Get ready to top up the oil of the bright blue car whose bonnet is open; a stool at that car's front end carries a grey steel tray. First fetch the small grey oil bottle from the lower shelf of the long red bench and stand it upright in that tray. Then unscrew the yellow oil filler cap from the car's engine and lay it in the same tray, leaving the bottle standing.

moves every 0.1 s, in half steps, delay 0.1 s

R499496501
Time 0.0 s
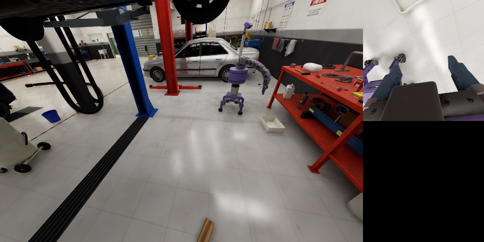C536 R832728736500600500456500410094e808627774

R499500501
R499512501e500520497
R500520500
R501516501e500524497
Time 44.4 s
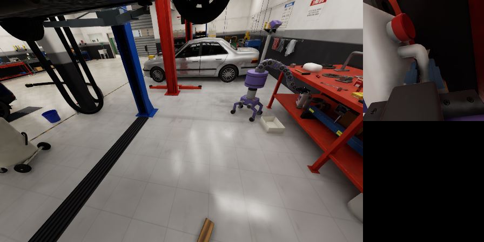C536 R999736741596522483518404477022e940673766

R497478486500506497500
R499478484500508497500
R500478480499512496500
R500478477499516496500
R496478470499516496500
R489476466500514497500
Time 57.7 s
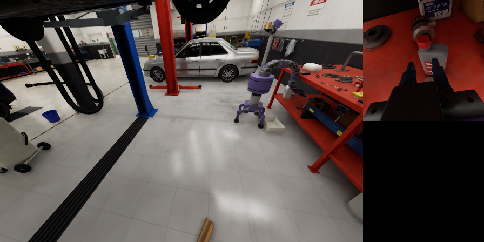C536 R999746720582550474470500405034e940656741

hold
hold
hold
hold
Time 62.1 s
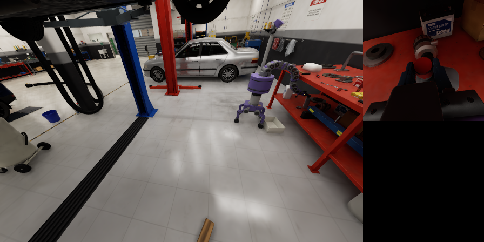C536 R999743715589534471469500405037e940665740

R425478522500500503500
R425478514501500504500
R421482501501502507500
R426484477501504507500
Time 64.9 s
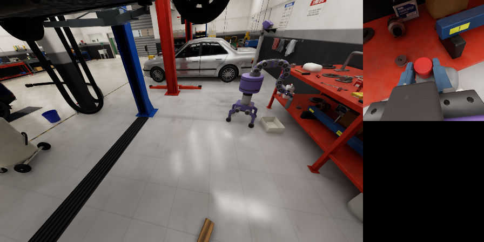C536 R935736706580546461456500410037e889648727

B442484484
B440483483
B437482482
B435481482
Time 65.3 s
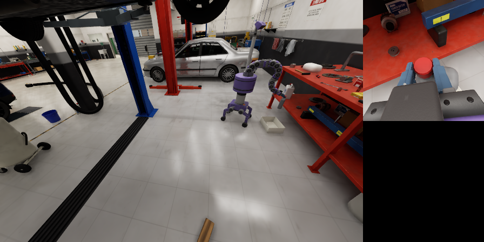C536 R902736707578546456451500413037e854648731

B433481481
B431481481
B430480481
B429480480
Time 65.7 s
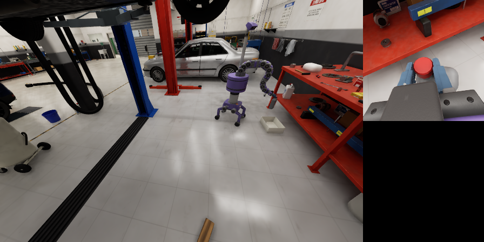C536 R868736711575546452446500416037e822648738

B429480479
B428479479
B428479480
B427479480
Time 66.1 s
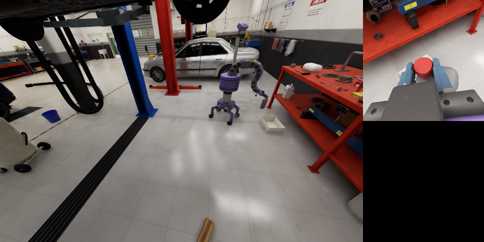C536 R838736715572546448442500419037e797648743

B427479480
B428480480
B429480480
B431481481
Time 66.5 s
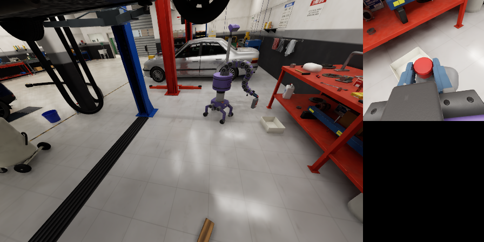C536 R802736723569546444437500423037e764649753

B432481481
B434481481
B437481482
B439482483
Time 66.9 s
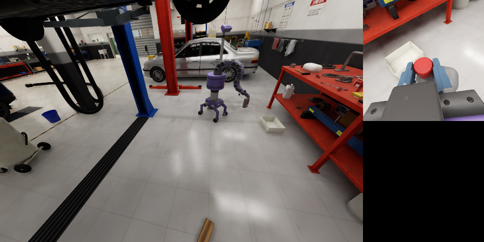C536 R770736731565546440432500426037e733648765

B441483483
B443484484
B447485485
B450486486
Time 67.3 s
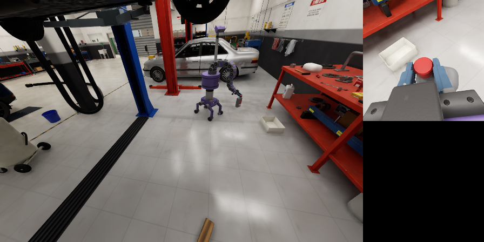C536 R743736740562546437429500430037e707648775

B454486487
B457487488
B461488489
B465490490
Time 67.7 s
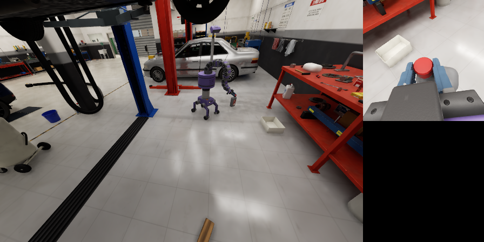C536 R720736749560546434426500433037e682648787

B469491491
B473492493
B478494494
B483495495
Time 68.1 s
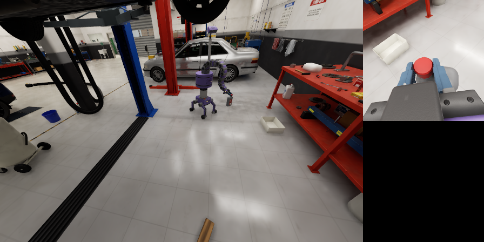C536 R708736754558546433425500434037e673648792

B487496496
B491497498
hold
B500499498
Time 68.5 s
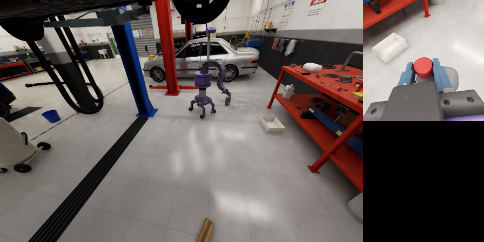C536 R703736757558546432424500435037e667648796

B504497495
B508493492
B512489489
B515486485
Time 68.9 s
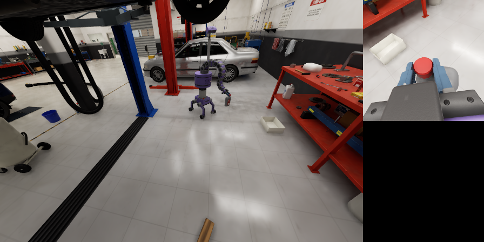C536 R701736752556546431423500436037e665648793

B519483480
B522481477
B525478474
B528475470
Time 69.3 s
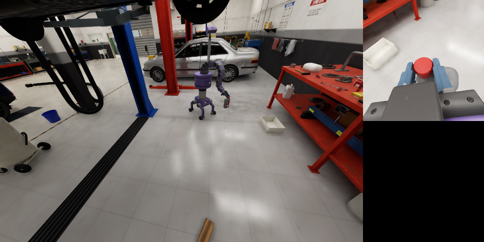C536 R690736735552546428419500441037e658648778

B531472467
B535468464
B537466461
B540463457
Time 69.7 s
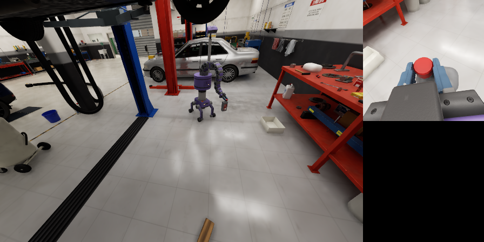C536 R672736707544546423413500450037e645648756

B542461455
B544459453
B546457451
B548454448
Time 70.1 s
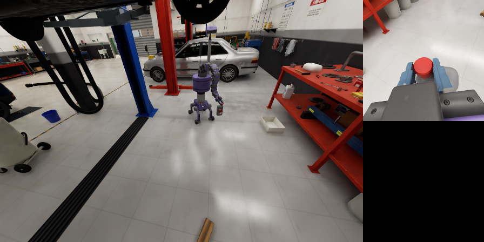C536 R637736670532546417407500464037e615648719

B549453447
B550452446
R497492503 B552451444
B553450443
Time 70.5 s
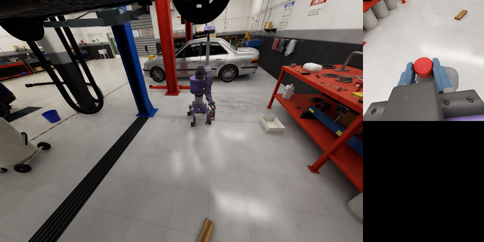C536 R601736641520546413402500478037e591648696

B553449442
B554448442
B554448441
B554448441
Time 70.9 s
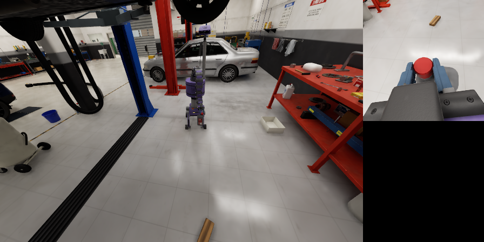C536 R552736613504546411400500495037e552648669

B554448441
B554448442
B554449442
B553450443
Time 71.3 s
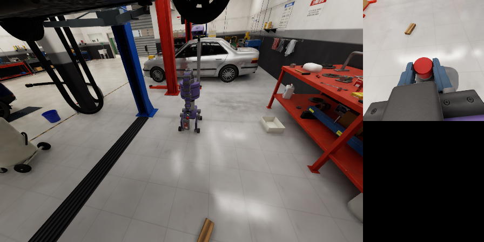C536 R498736593488546412401500513037e508648649

B552451444
B550452446
B549453447
B547455449
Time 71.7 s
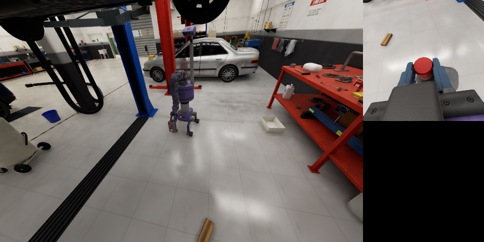C536 R438736584472546416405500531037e452648635

B545458451
B543460454
B541462456
B539464459
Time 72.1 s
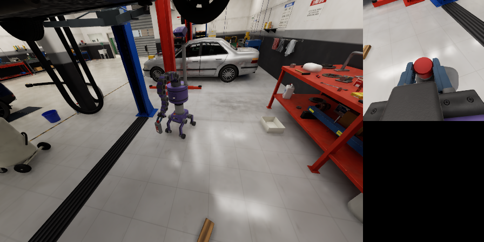C536 R398736584462546420410500543037e423648633

B536466461
B533469465
B530472468
B527476471
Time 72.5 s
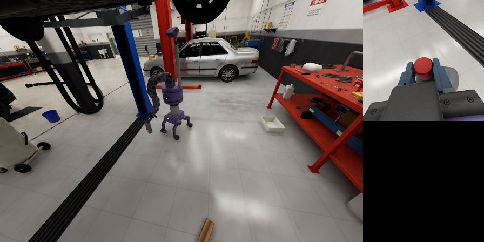C536 R361736588453546425415500553037e390648634

B524479474
B521482478
B518484482
B514487486
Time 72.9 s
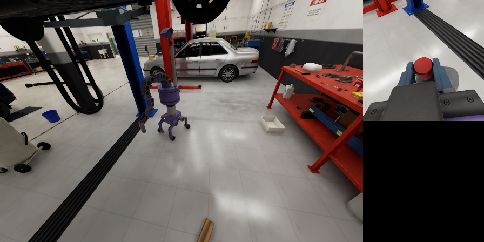C536 R336736594447546429420500560037e366648638

B510491489
B507494493
hold
B502500499
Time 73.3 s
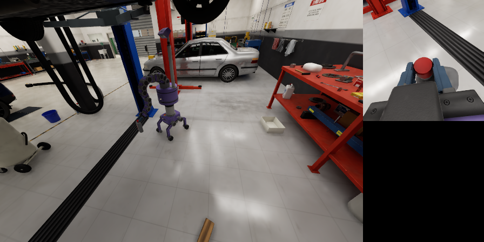C536 R328736596445546430421500561037e359648639

B504500500
B508499500
B512498499
B515498499
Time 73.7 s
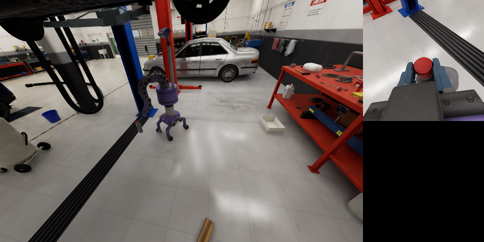C536 R327736594445546430421500562037e358648638

B519498499
B523498499
B526498498
B529497498
